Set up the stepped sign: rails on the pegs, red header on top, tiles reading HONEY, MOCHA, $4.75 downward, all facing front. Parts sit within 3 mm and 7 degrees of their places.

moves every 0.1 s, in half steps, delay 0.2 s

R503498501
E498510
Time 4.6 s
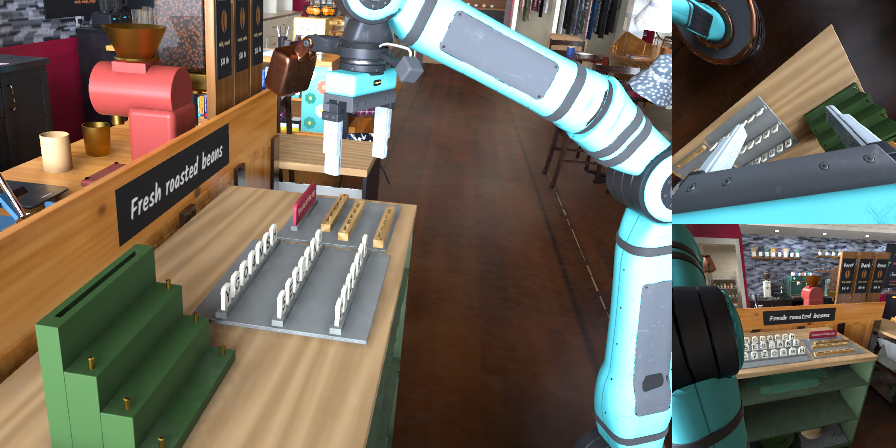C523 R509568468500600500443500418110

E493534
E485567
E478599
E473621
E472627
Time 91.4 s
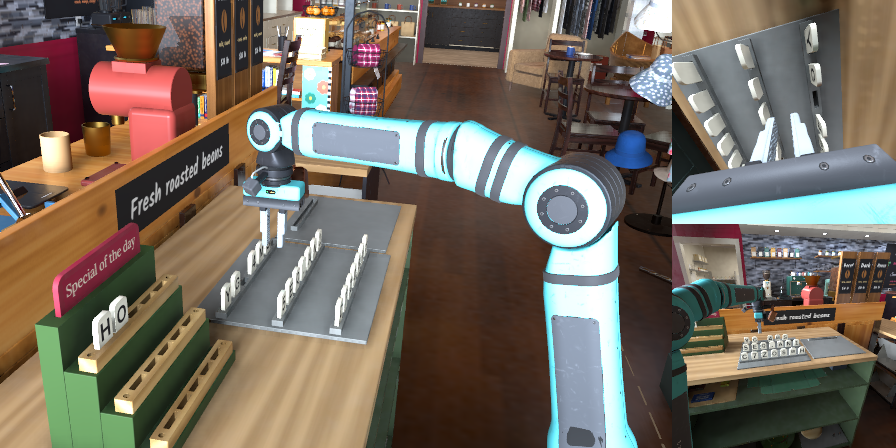C523 R474633545499600499402500518020

R563530633
R559526623
R553522612
R541518588
R530514562
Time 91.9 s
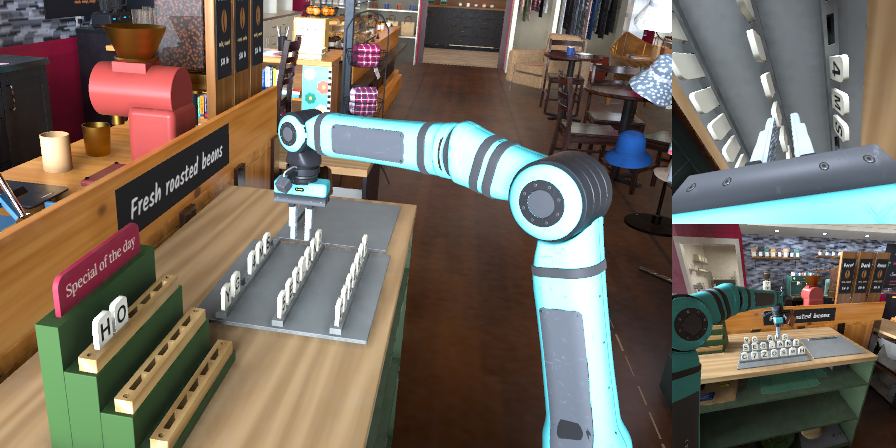C523 R486639571499600500402500518020

R519510535
hold
hold
hold
hold
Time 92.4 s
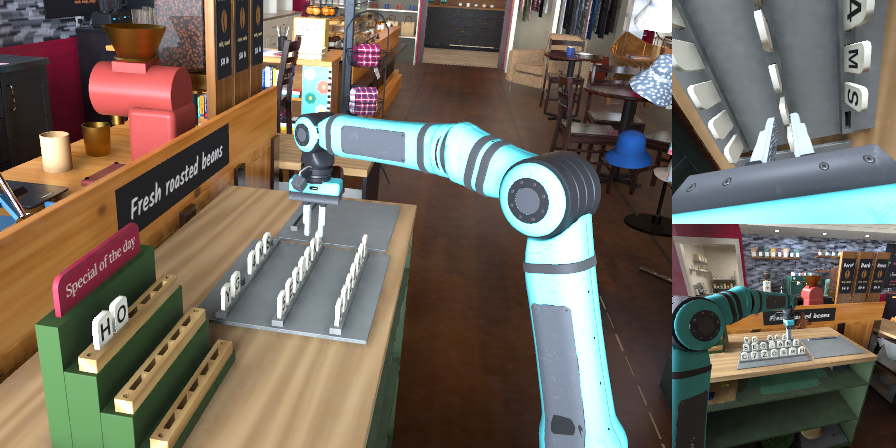C523 R492643584500600500402500518020

R500498498
hold
R497498496
hold
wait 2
R499500496
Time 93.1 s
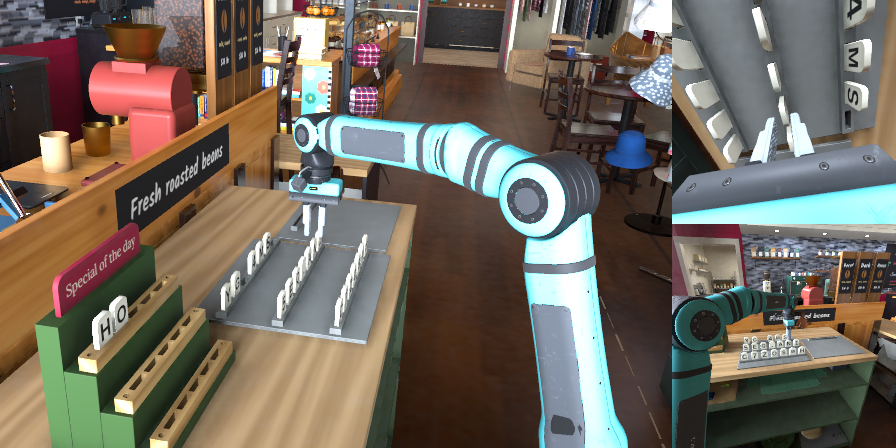C523 R492643584500600500402500518020

R499510496
R499522496
R500528498
R500528498
R500522498
R500514498500500500500
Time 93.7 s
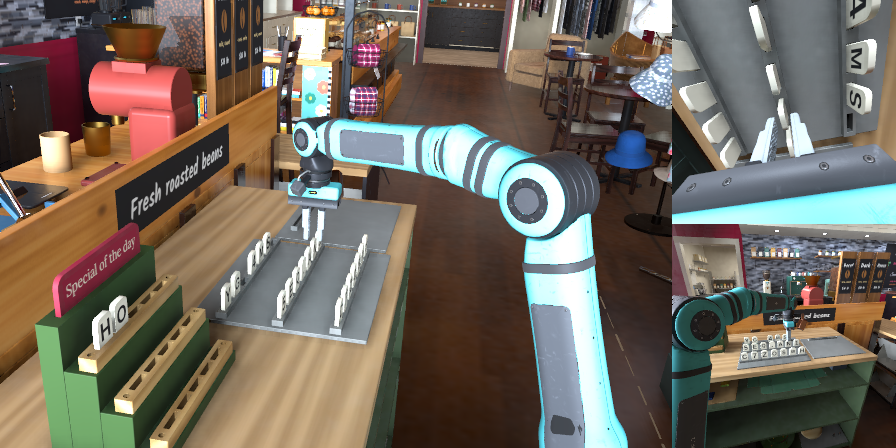C523 R491646584500600500402500518020

hold
R502502498
R502500498500500500480
hold
hold
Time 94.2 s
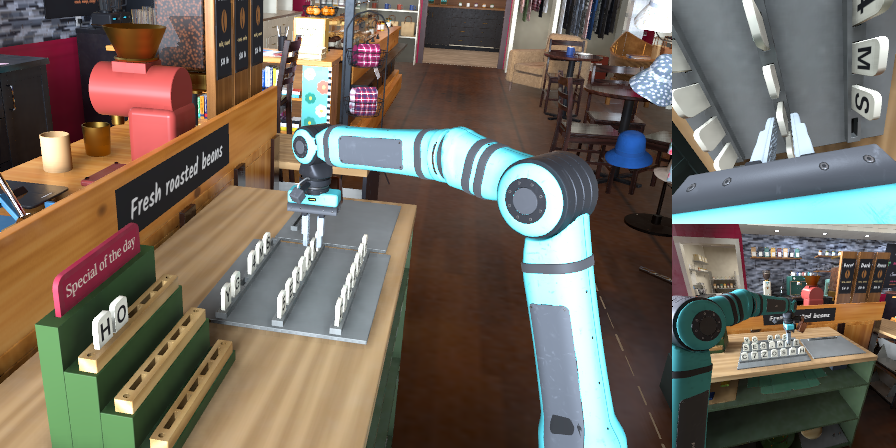C523 R491649584500600500402500518020

hold
R502494498
R502482498
R501462496
R499428494
R494398489
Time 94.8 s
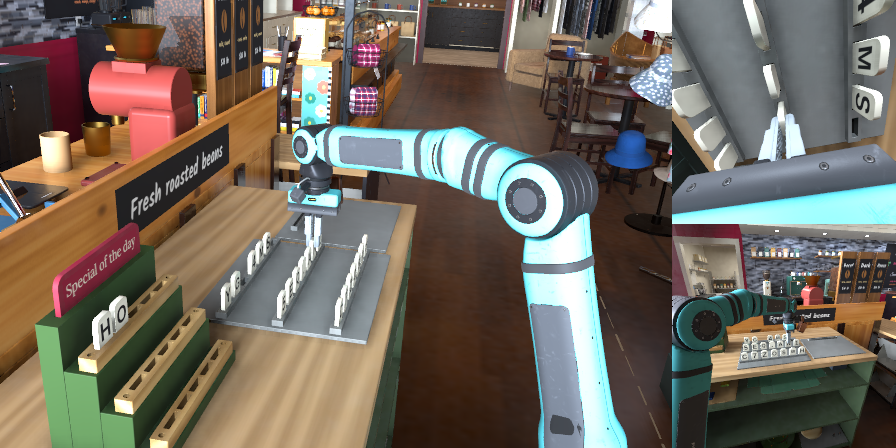C523 R491649584500600500402500518007

R485380474
R475378456
R462394428502500500500
R450416406
R442440387
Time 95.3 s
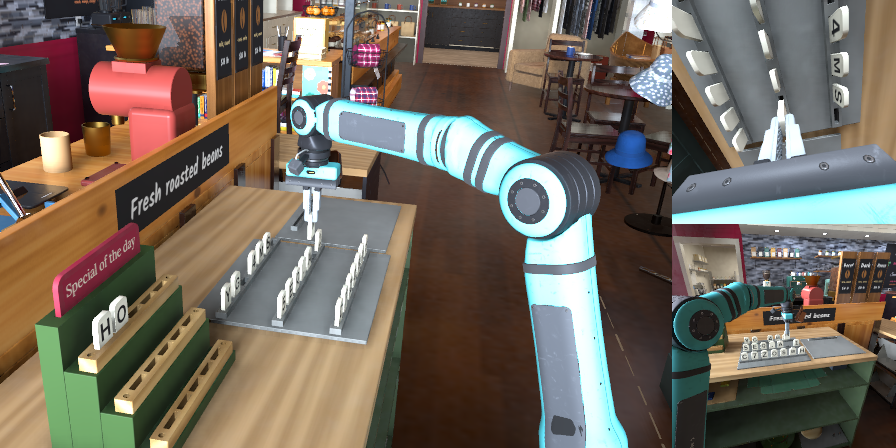C523 R490631581500600500402500518007

R436460376502500500500
R436474368
R438482365502500500500
R439486363
R439486365
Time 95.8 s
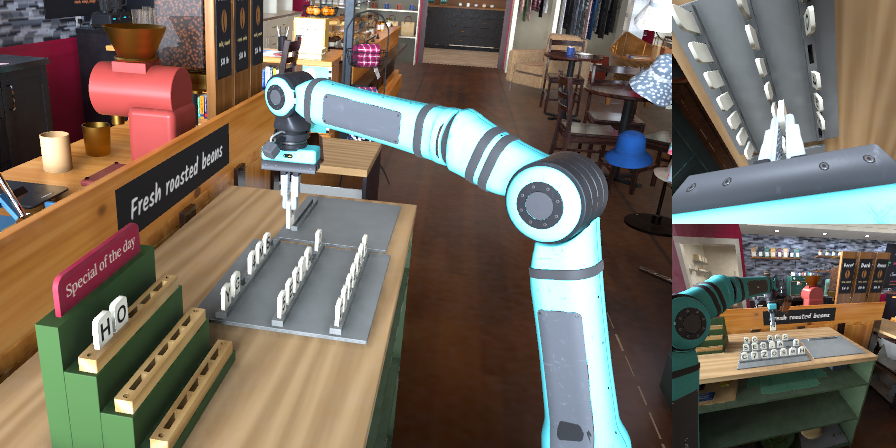C523 R478619560500600502402500518007

R441484363500500500500
R441484365
R440484363502500500500
R443482365
R443478365
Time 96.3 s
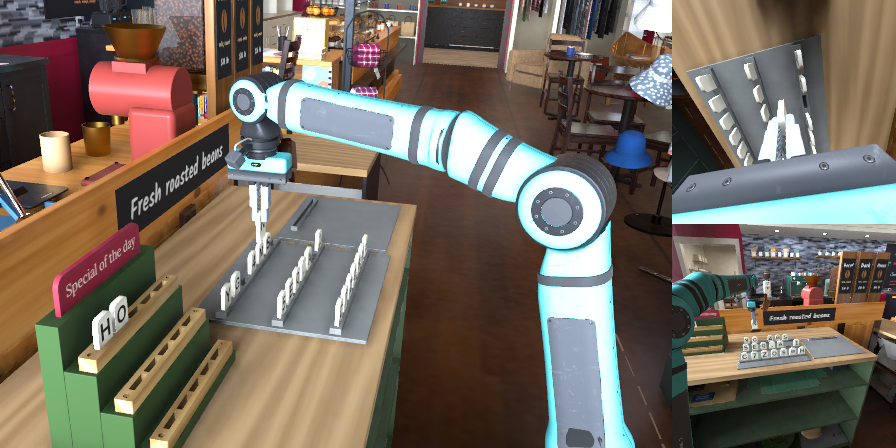C523 R466616533501600503402500519007

R444476364
R442476365500498500500
R442478365502498500500
R442478365
R443478366
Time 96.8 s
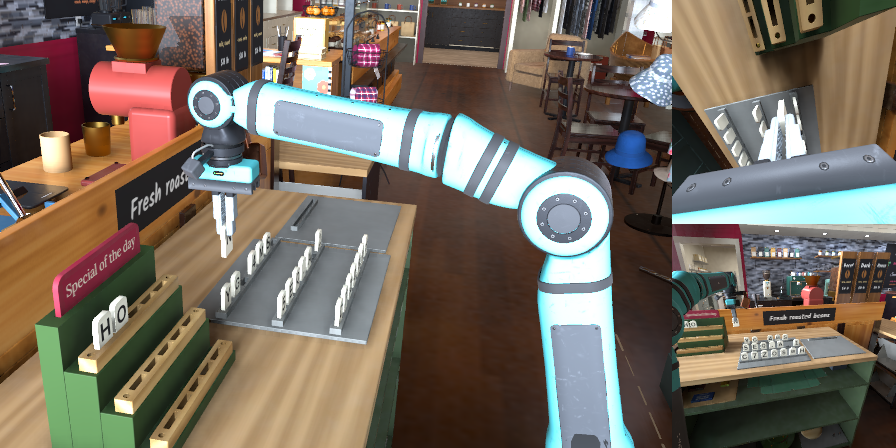C523 R454612506501600505402501518007

R441478367500500502500
R441480367500500502500
R439488367
R439494369500500500500
R444504383
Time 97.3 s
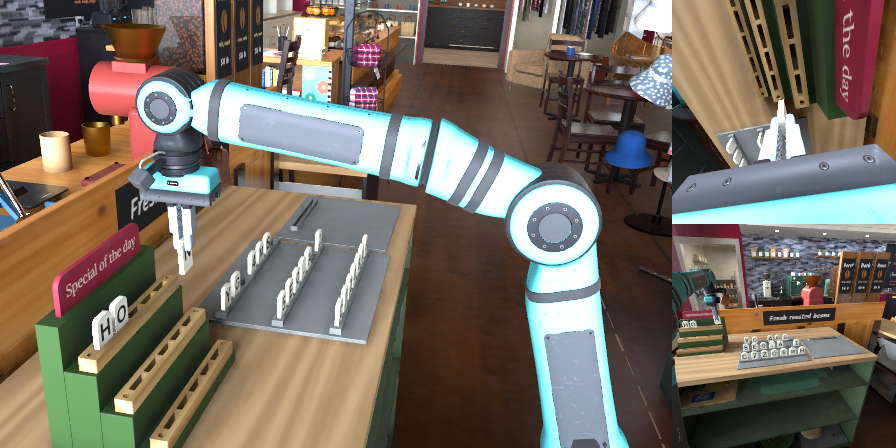C523 R442608480501600506402500518007

R452514402
R468520433
R482522461
R495516483
hold
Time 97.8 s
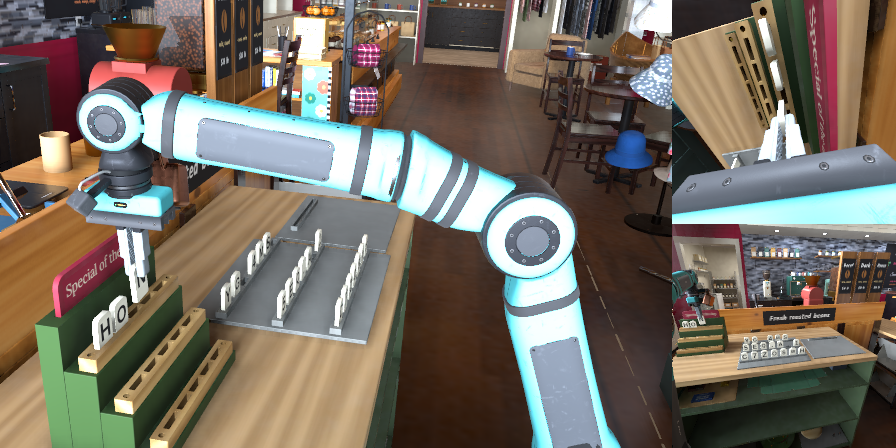C523 R431610457502600507402500518007

R502502498
hold
hold
hold
hold
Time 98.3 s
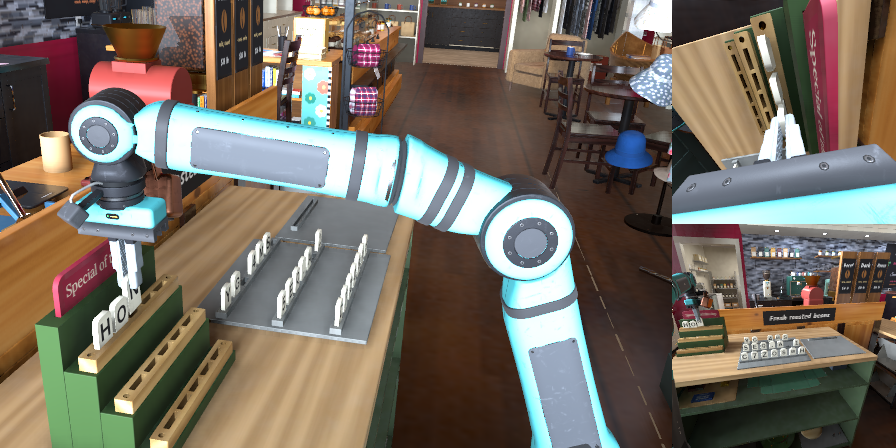C523 R430612455501600506402500518007

hold
R504496501
R507496503
hold
hold
R504496501
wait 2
R502498502
R502502502502500502500
R502506502
R502506500
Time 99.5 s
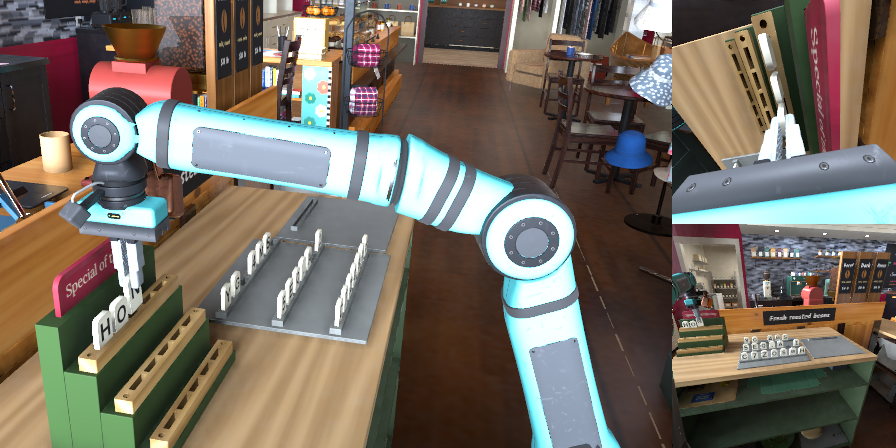C523 R430612455501600506402500518007

R502506500498500502500
R502506502494500501500
R503506505488500502500
R503510505488500502500
R503514506
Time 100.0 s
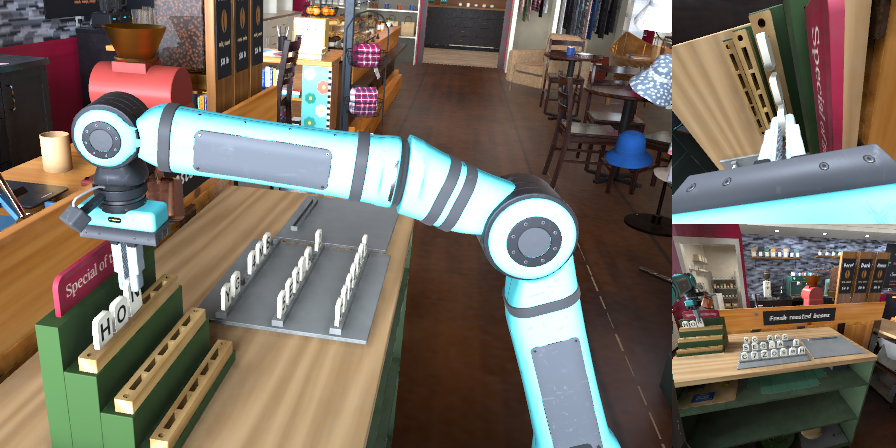C523 R430614455500600506402499518007

R505518503
R502522502
R502498502500500498500
R500498500500500498500
hold
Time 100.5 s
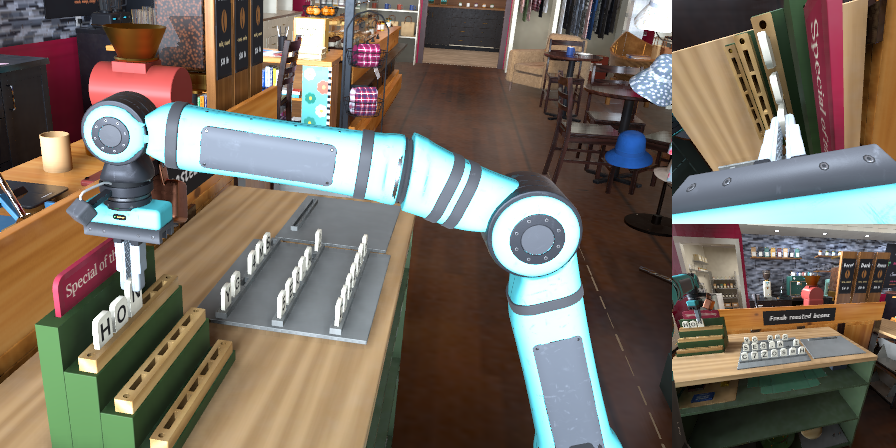C523 R430614456498600501402498518007

hold
hold
hold
R504490501
R504484501502500500500
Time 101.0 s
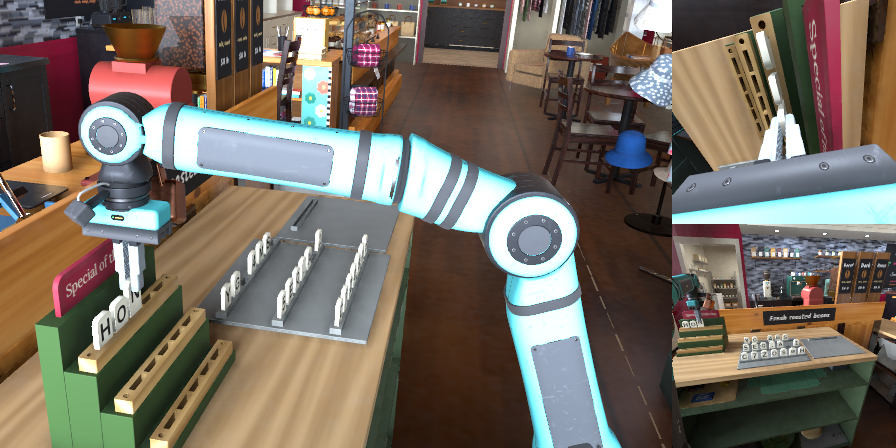C523 R430614456499600501402499518007

R504484499508500499500
R504490497514498497500
R502494498514498497500
hold
hold
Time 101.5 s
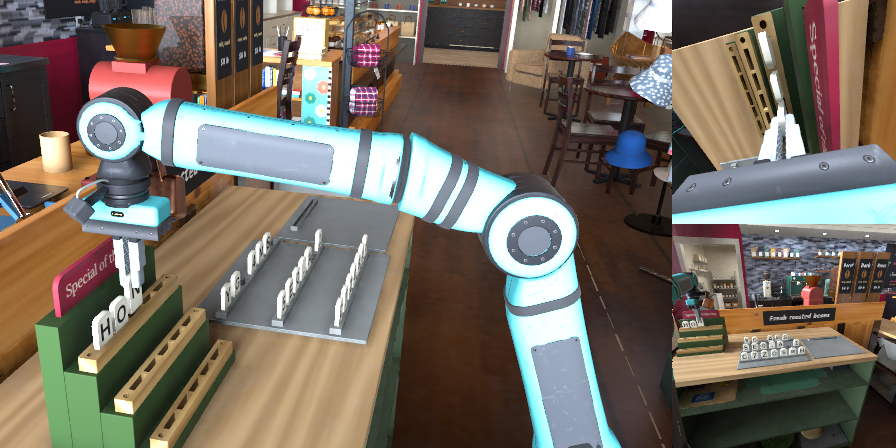C523 R430612456500600504402499518007

hold
R504496499
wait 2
R502500500
R502502500
R502504500
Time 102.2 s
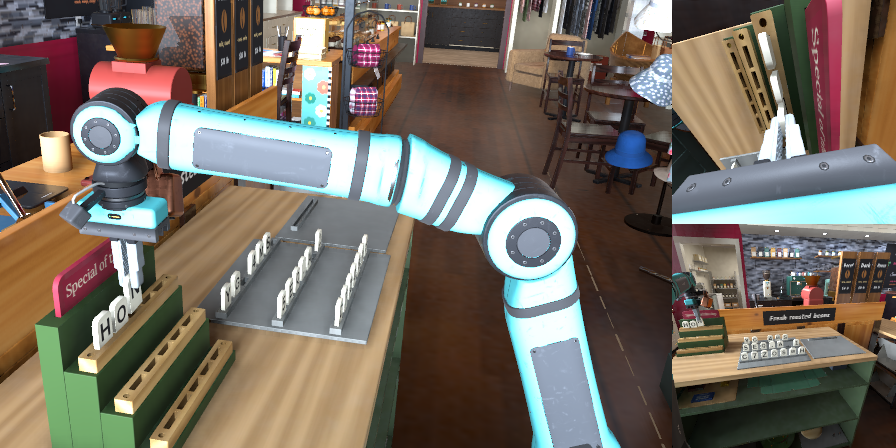C523 R430612455501600508401499517007

R502504502
R504504499
R504504499
R504504499496500501500
R503508504490500502500
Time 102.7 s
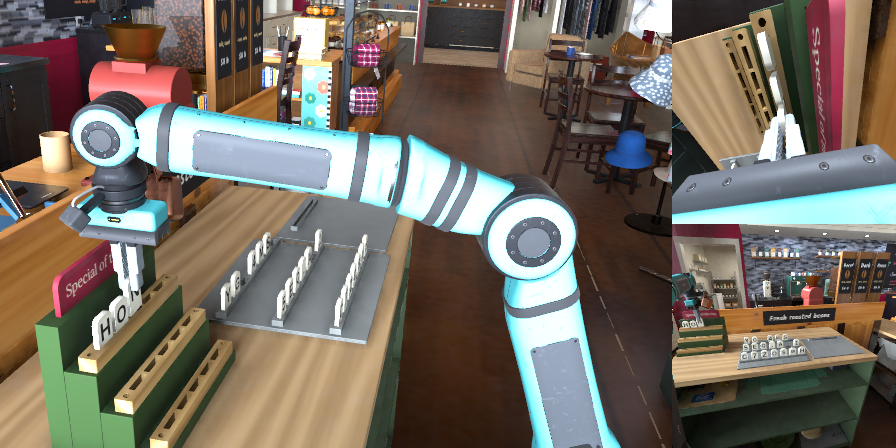C523 R430613455501600508401499517007

R503510506486500501500
R503514506
R503518504
R502522502
R502498500500500500500
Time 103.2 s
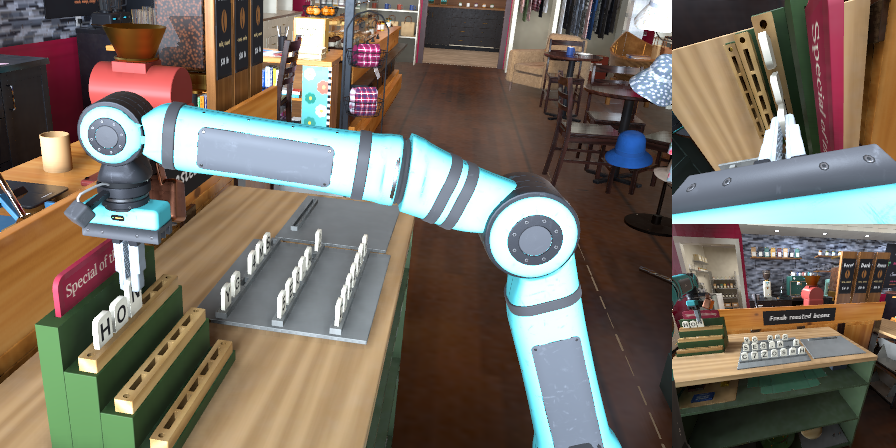C523 R430614456500600501402499517007

hold
hold
hold
hold
hold
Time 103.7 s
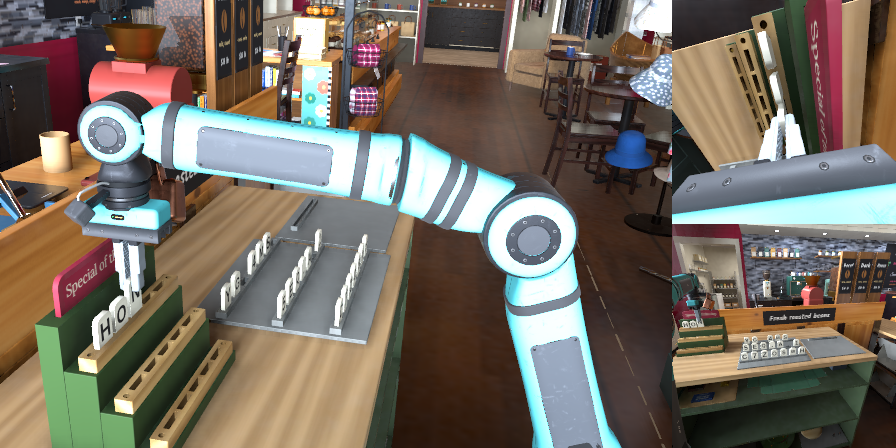C523 R430614456500600501402500517007

R502492502
R502488502502500500500
R502488500510500498500
R504490497516500497500
R504494497514500497500
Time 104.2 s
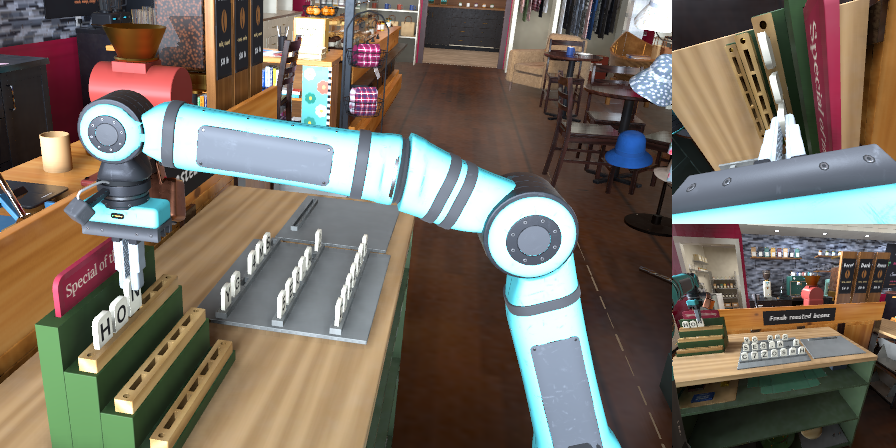C523 R430613456500600501402500517007

hold
hold
hold
R502496500
hold
hold
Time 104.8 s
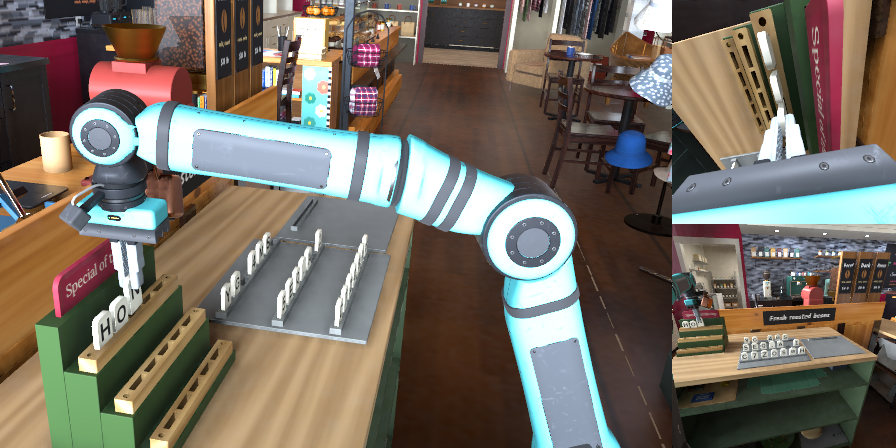C523 R430613456501600508402500517007

R502500500
R502504500
R502506500
R504504499
R504504501496500501500
R505506503490500502500
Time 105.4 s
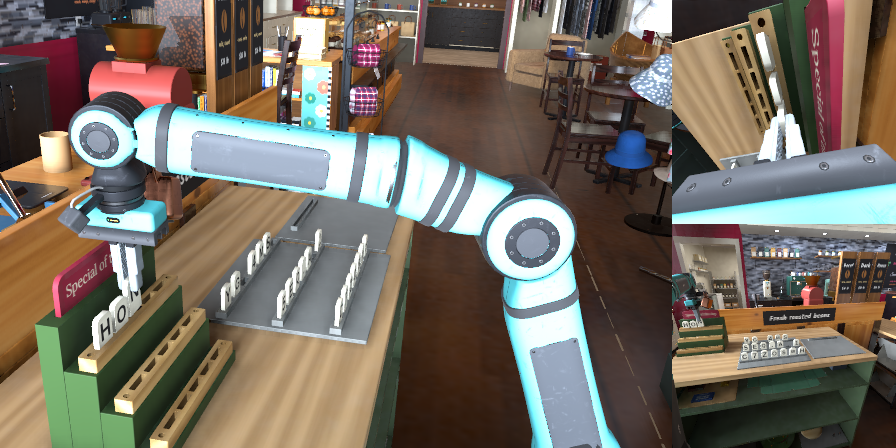C523 R430614455501600508402500517007

R503508506486500503500
R503510506
R503510504
R504512501
R504508499
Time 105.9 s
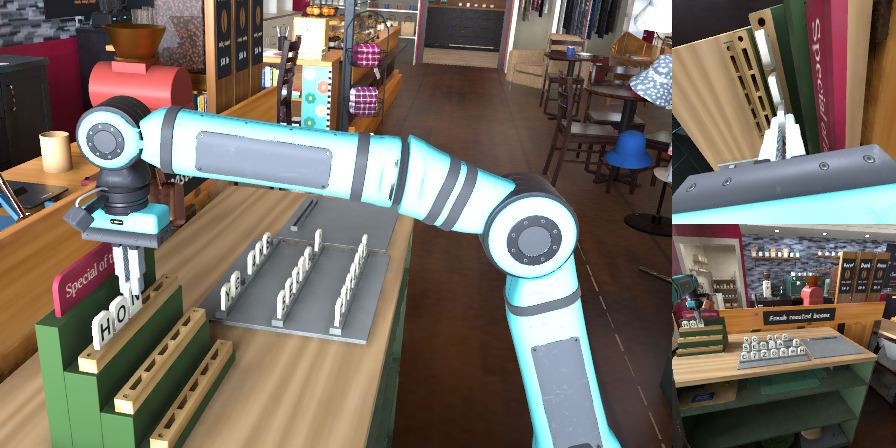C523 R430615456500600502402500517007

hold
hold
hold
R502498502500500500513
hold
hold
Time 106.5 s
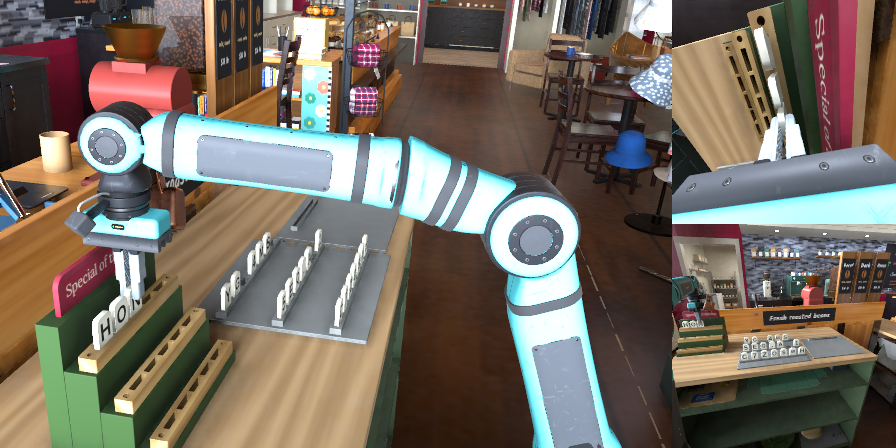C523 R430617456500600502402500517007

hold
R504496499
R504484499
R504470501
R508458509
R513452518
